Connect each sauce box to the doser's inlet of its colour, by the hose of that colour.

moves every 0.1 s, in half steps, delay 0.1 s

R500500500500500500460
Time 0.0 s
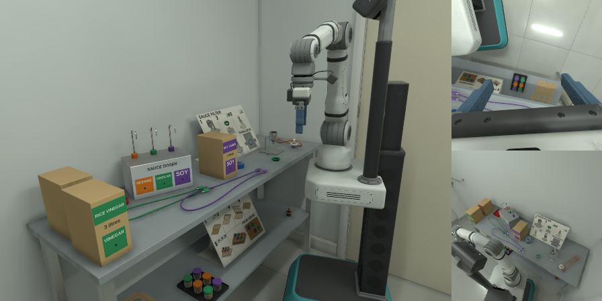C517 R559557488500600500469500405110e609484565

R495498515501504503460
R484494539506512508460
R473490563508520513460
R467488580511524517460
R465488587513526517460
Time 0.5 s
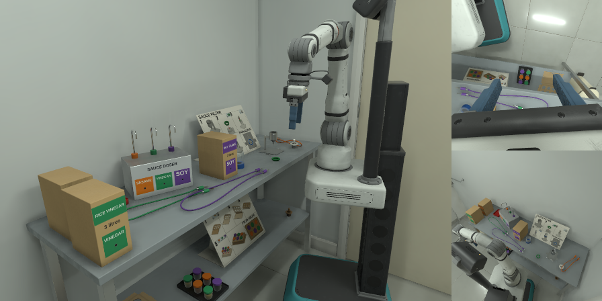C517 R555556497493600504459501409079e611483569

R463488591515528518460
R461488590514528520500
R461486590514528520500
R463486591514528520500
R464486589514528520500
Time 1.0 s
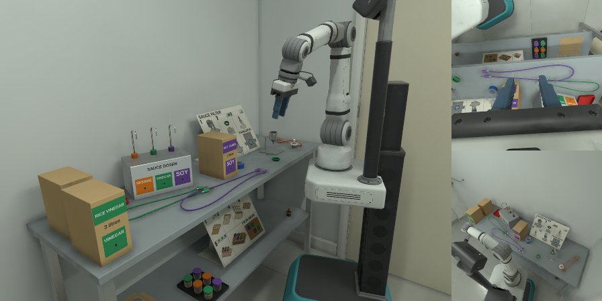C517 R544552522479596520437502423035e617482578

R470488578511524517500
R476490561510518512500
R484492539507512509500
R492496516
hold
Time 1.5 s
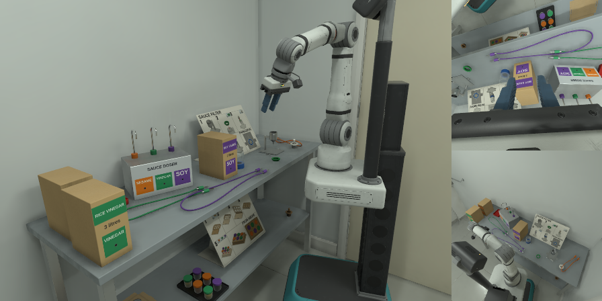C517 R538550538473591532424500435034e621482582

hold
hold
R500504500
R500514500e500514500
R500530500e500532500
R500542500e500542500
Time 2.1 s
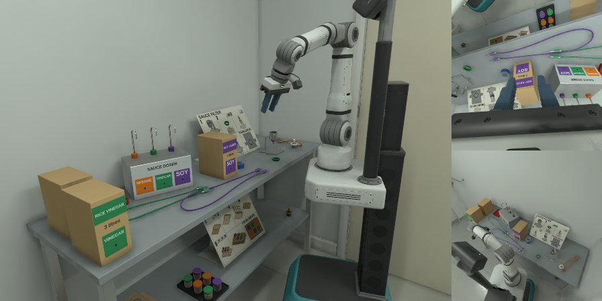C517 R538551538472591532424500435034e621483582

R500550500e498542499
R500550500e498540499
R500542500e498540499
R500538500e500540500
R500538500e500540500
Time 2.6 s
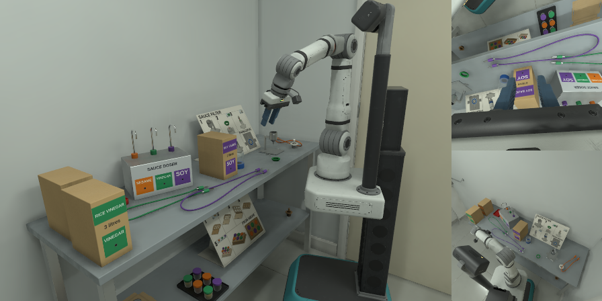C517 R538564538472591532424500435034e621495582

R500538500e500540500
R500540500e500540500
R500538500e500540500
R500538500e500540500
R500536500e500540500
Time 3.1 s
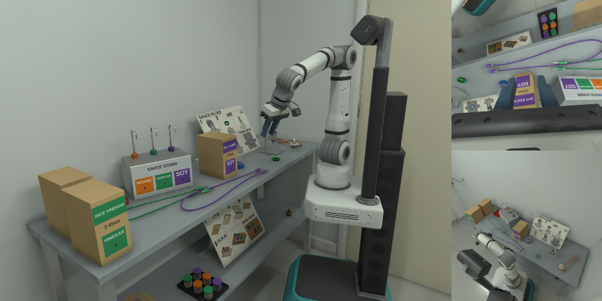C517 R538575538472591532424500435034e621506582

R502530501e502540501
R502518501e502530501
R500506500
hold
hold
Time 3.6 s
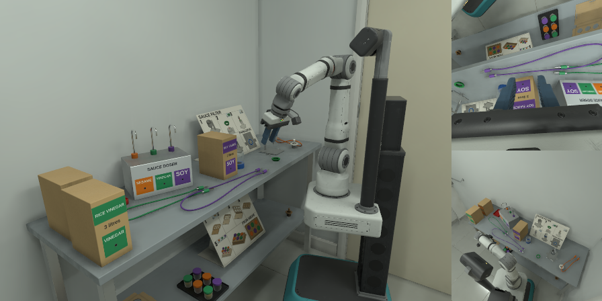C517 R538581538472591532424500435034e621514582

hold
hold
R501510515500510500500
R499522532503520499500
R498532546504528499500
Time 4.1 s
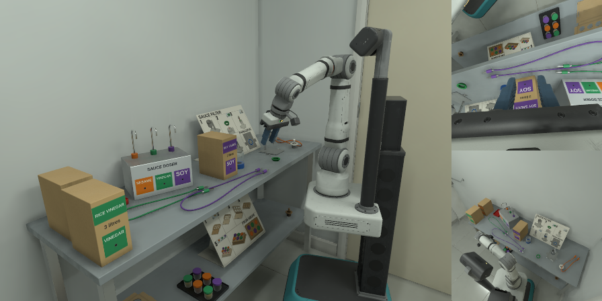C517 R538583540474591533421500439034e621514582

R500536553504532501500
R501538558504534501500
R501538558503536499500
R499540555503536499500
R501540558504534499500
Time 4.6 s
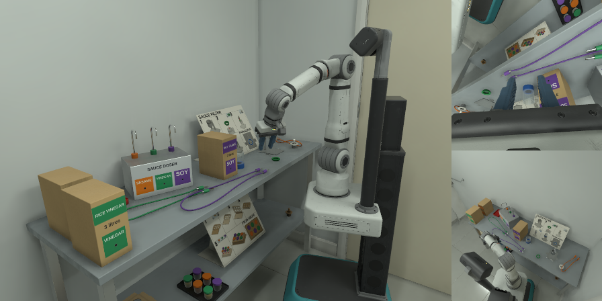C517 R538593555487590542406502466034e619514580

R501538558504534499500
R499538555504536501500
R499540555504536501500
R501540556504534499500
R501538556504534499500
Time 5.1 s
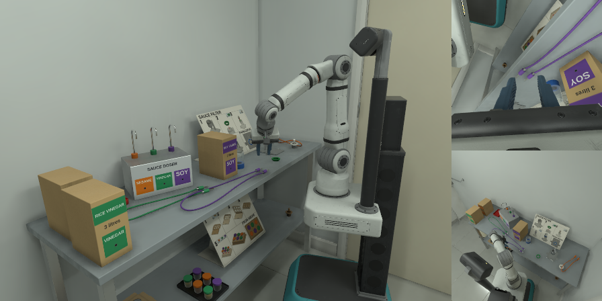C517 R538604571502588547400502499034e614514578

R500538553504534499500
R500538553504534501500
R500540553504534501500
R502540554504536499500
R500538553504536499500
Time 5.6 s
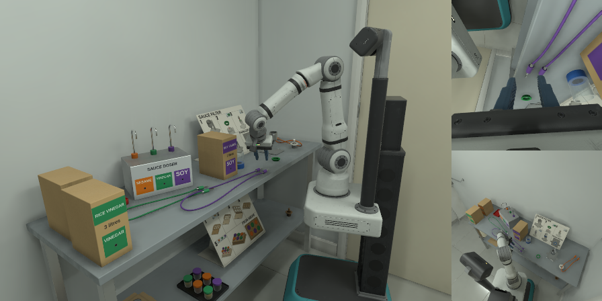C517 R538614585518586547405502532034e605514576

R500538553504534499500
R501536549504532501500
R500530540504526501500
R499522532504520501500
R500512517502512501500
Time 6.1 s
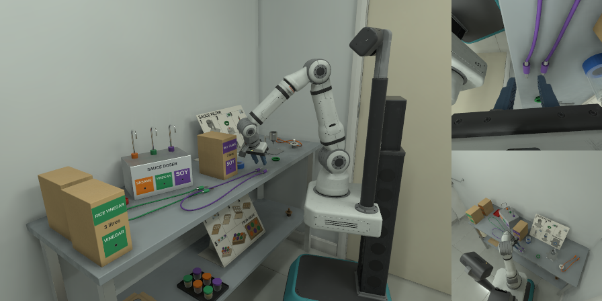C517 R538624598531585543419501558034e593517578

R501504504
hold
hold
R508516507500500500495
R519534513
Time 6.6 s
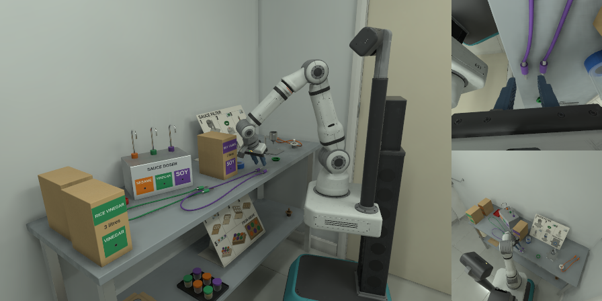C517 R538625600532585542421500561034e591517579

R521544518
R520544520
R517540517
R514532514
R507518509
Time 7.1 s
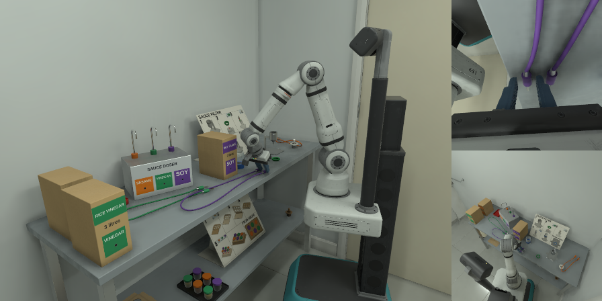C517 R543637604533585542421500561029e588518580

hold
hold
R502502501501502498471
hold
hold
hold
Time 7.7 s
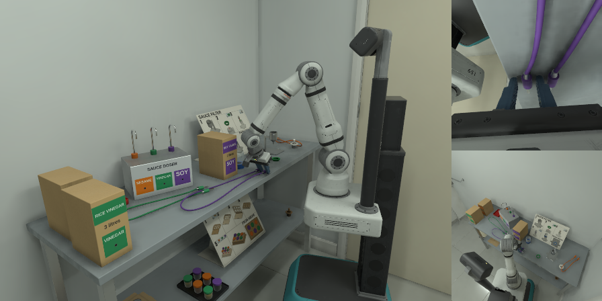C517 R544637605533585542421500562028e586519580

hold
hold
R502500501
R500482500
R495460496500498500500
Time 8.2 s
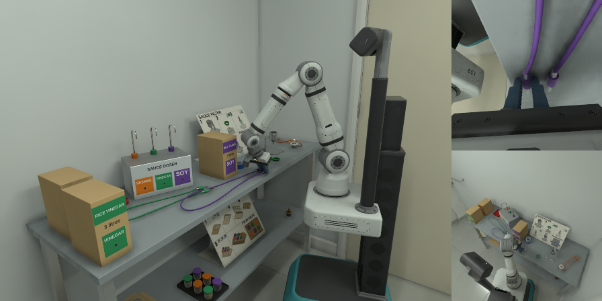C517 R544637605533585542421500562015e586519580

R483444489500494500500
R471440485500492500500
R467450484500492500500
R475464487500494500500
R486480493
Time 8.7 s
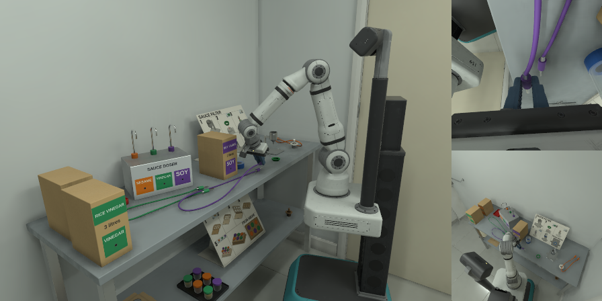C517 R539624602531585543418500558015e593517579

hold
hold
R500500500
hold
hold
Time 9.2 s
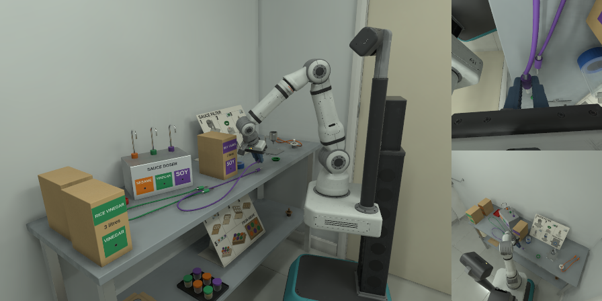C517 R537622601530585544417500557015e593517579

hold
R477498481500496500500
R451494459500490500500
R432492442500488500500
R424492434500486500500
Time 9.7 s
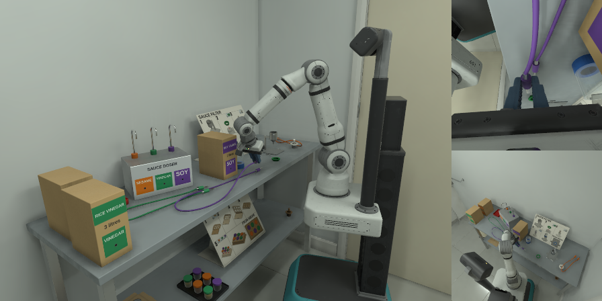C517 R532621597529585545416500554015e590518577

R419492431498484499500
R417492430498484499500
R417492430499484502500
R415494429499482502500
R415496429500480500500
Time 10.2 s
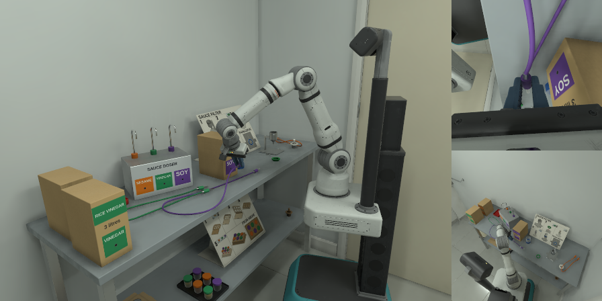C517 R510619578522585548409500541015e575524569

R416498432500478500500
R414500431499478502500
R414500431499478502500
R414500431499476502500
R415500429499476502500
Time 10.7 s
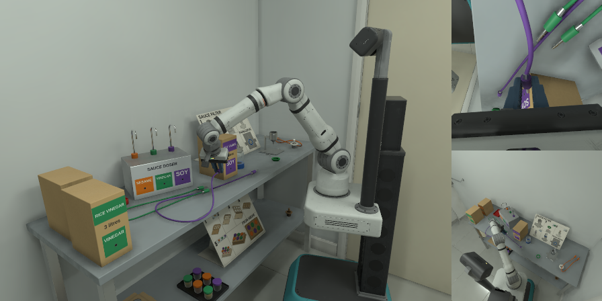C517 R486618559512585552402501522015e560535559

R415500429500476500500
R415502434500474500500
R423502449499468502500
R435502468499464502500
R455500495499462502500
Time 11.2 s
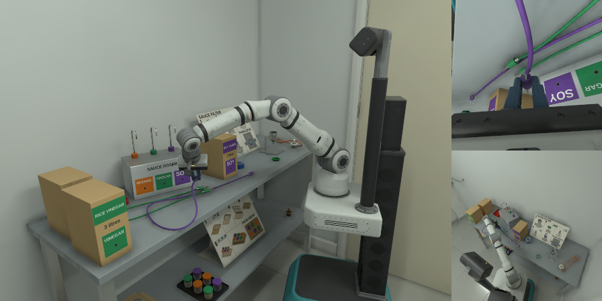C517 R464618541499585553400501497015e547551548

R472502518499462502500
R487498531499464502500
R492502535500464500500
R491516537500464500500
R488532538500468500500
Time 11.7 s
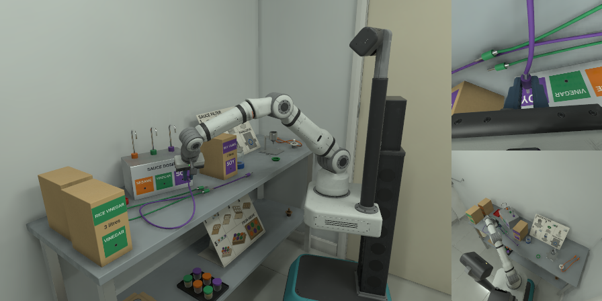C517 R456619545481585549407500463015e550546551

R488544534500480500500
R489548524500492500500
R494532511
hold
R500498500
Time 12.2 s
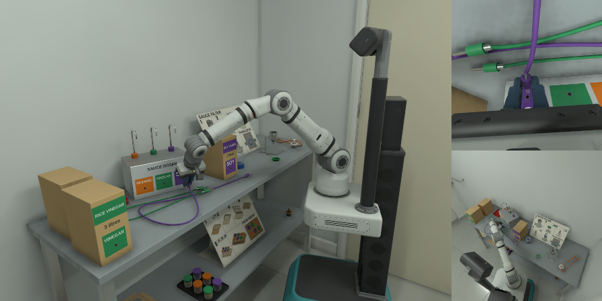C517 R453629552473585546414501448015e550545555

R500498500
R499498502
R499494510500498500500
R497490520498496499500
R494494521
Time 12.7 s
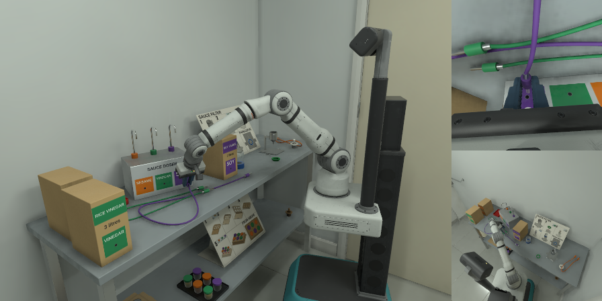C517 R453629553473585546415500448015e550544556

R492498516500498500500
R491500514
R492500516
R489500519
R485500524
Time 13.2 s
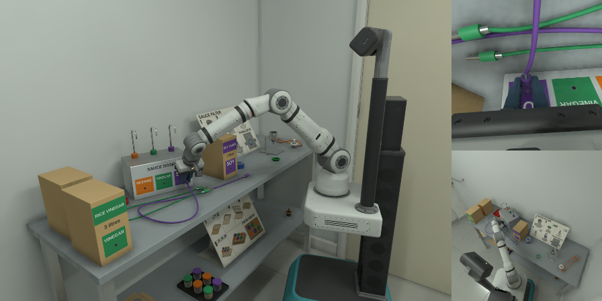C517 R451628558472585544416500446015e549544559

R480500531
R480500533
R484500528
hold
hold
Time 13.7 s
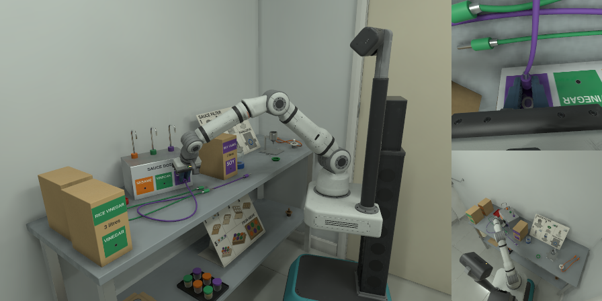C517 R448628563473586544415501447015e547545561

R492500510
hold
R494500506
R497500503
R498500499
R501500496
hold
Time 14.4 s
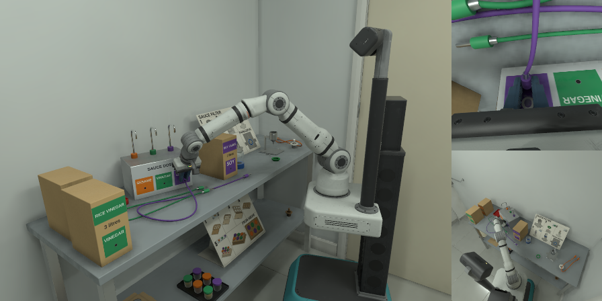C517 R448628563472585545416500446015e548545561

hold
R499498497
R498498499500500500519
hold
hold
hold
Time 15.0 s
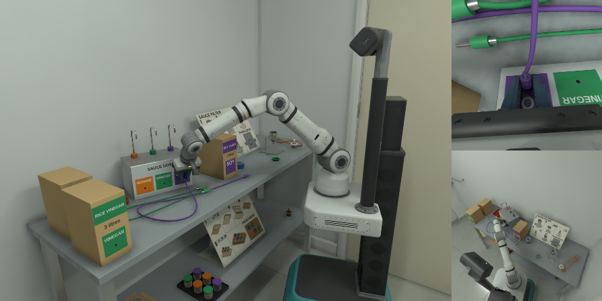C517 R448628563472585545415501447024e548545560

hold
hold
R503496499
R508474488
R518452479500502500500
R542442479500512500500
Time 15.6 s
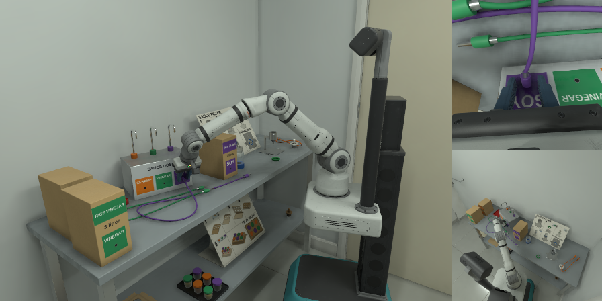C517 R448626562472585545415501447034e549544560

R563448484500522500500
R578462496500530500500
R585476505500536500500
R588484510500538500500
R589486513501538498500
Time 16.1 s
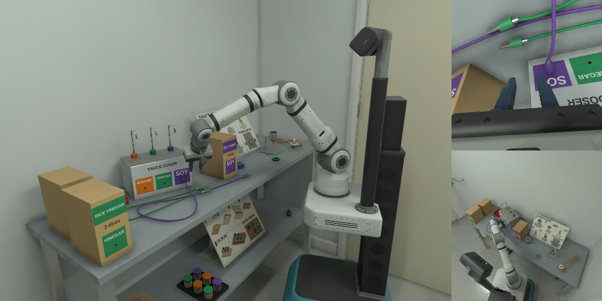C517 R465614560482585550406500466034e559535560

R588492516501538498500
R586500522501538498500
R584508532498538499500
R583516542498538499500
R581526552501540498500
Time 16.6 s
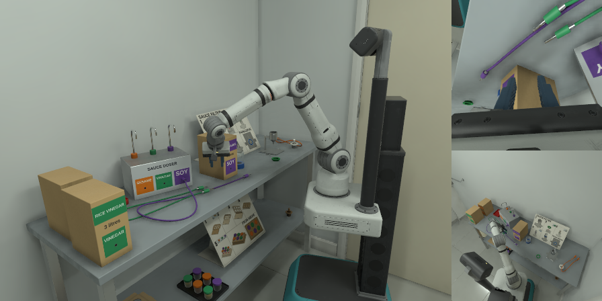C517 R489613565500585553400500500034e570528563

R579532558501540498500
R577532557501538498500
R574530554500536500500
R562526546500530500500
R547520534500522500500
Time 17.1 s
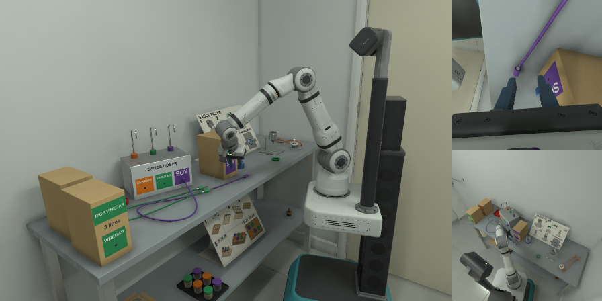C517 R510621580519585550406500535034e576523570

R526510518501512498500
R508502507
hold
hold
R506518508499500502503
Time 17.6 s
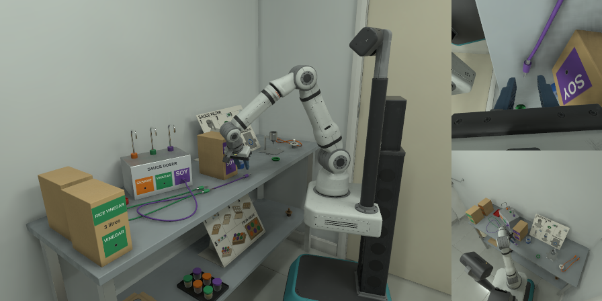C517 R516624585524585547411500545034e578522572

R508538518497500503500
R510548525
R512548526497500501500
R512542521497500501495
R509532516499500502500
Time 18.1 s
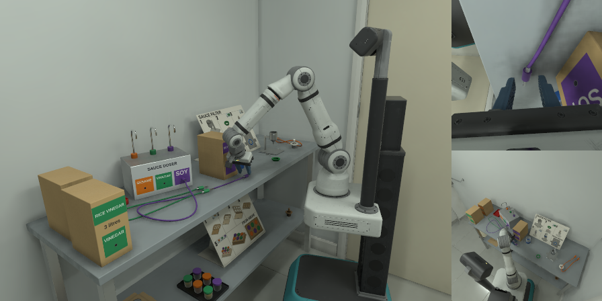C517 R518633590523586546411500545037e575523574

R506518508
hold
hold
R502500501500500500468
hold
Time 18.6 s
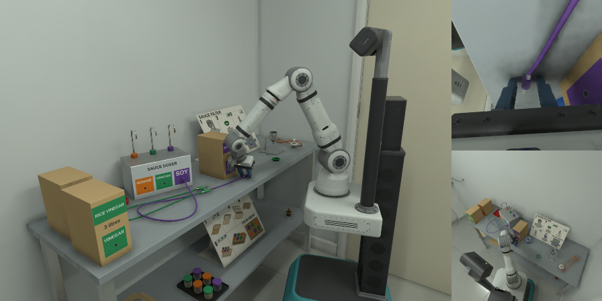C517 R520637592522586545411499545032e574524574

R499500502
hold
R500496500
R500474500500498500500
R502448501500496500500
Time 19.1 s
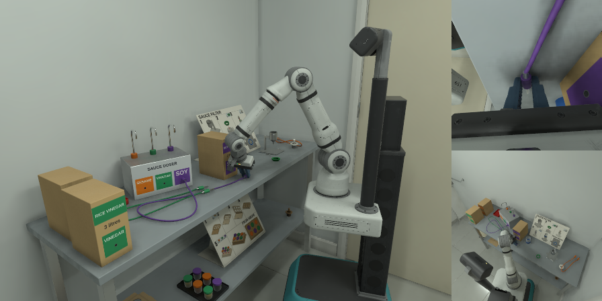C517 R520637592523586545411500545015e574524574

R504424501500490500500
R506410502503486499500
R506404500503482499500
R506408500503482499500
R508422503503484499500
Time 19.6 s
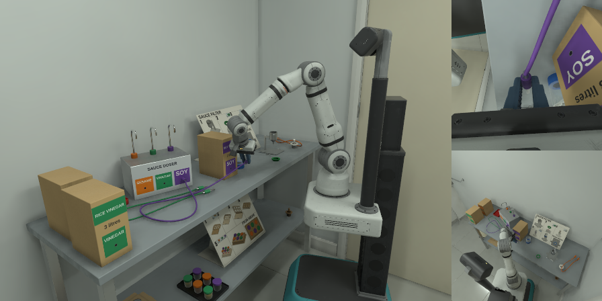C517 R521617592518586548406499535015e589518576

R504442501503488499500
R502468501
hold
R500500500500498500500
hold
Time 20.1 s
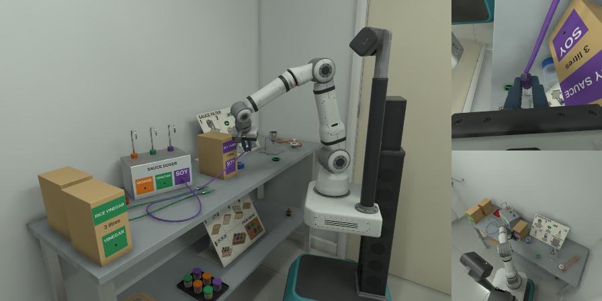C517 R522604593514585551404500527015e597516576

hold
hold
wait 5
R498504499500492500500
R495508496500480500500
R494510494500472500500
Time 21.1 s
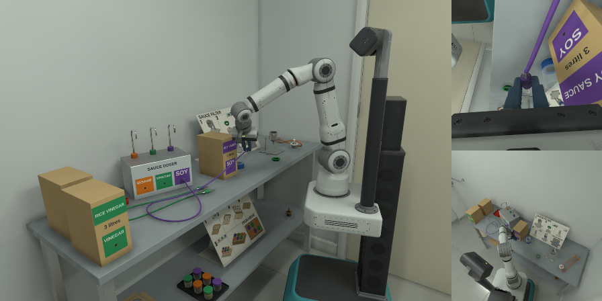C517 R521605593512585551403500524015e597516576

R494514492498468499500
R493516491498466499500
R493514491497464501500
R493514491497464501500
R493514491498464499500
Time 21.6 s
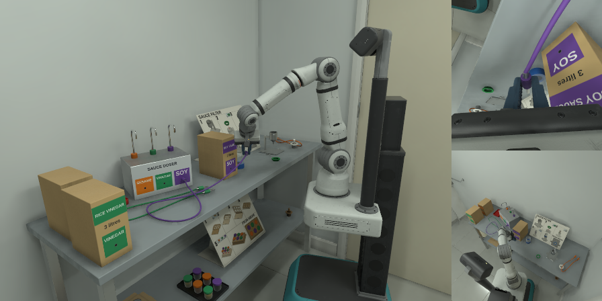C517 R520608590497585552400500494015e602515576

R491516490500464500500
R493516489500466500500
R495514490498466499500
R493514489498464499500
R493514491497464501500
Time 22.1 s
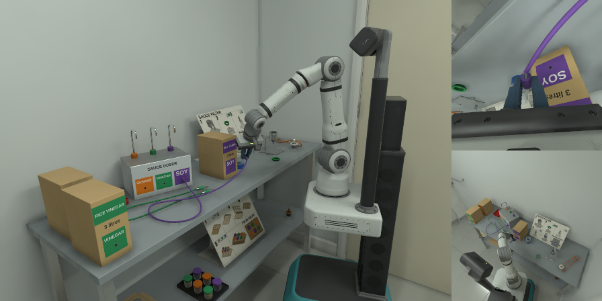C517 R518613588481586548408500462015e606514577

R493516489498464499500
R493516489498464499500
R493516489500466500500
R492526493500468500500
R486538497498470499500
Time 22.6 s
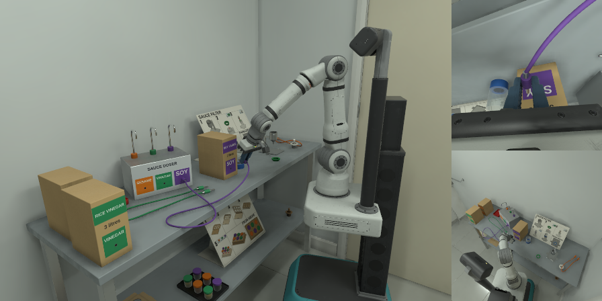C517 R516617585466586538425500433015e610514578

R483546505498480499500
R485546507499490502500
R492530506
hold
hold
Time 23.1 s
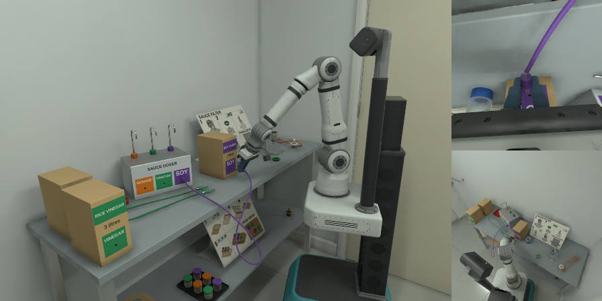C517 R512628586461586531437499422015e603515577

R500500500
hold
hold
hold
hold
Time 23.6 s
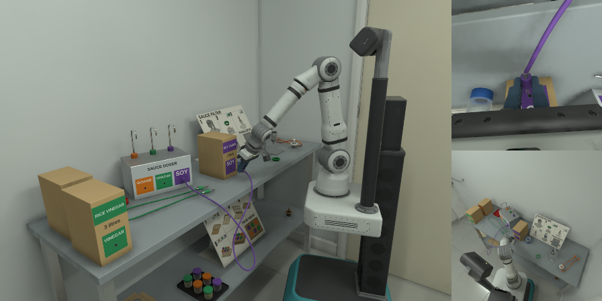C517 R512628586460586531437499422015e603515577

hold
hold
hold
hold
hold
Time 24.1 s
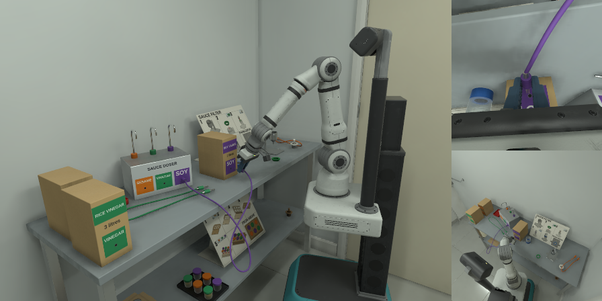C517 R512628586460586531437499422015e603515577

R489500507499500497500
R479502512498500495500
R478502513
R485502512
R488500510
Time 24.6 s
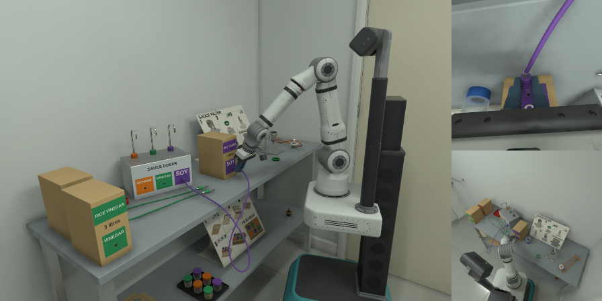C517 R509628588463588531437500423015e600515578

R485500512
R482500515
R479500518
R472500524
R469500527
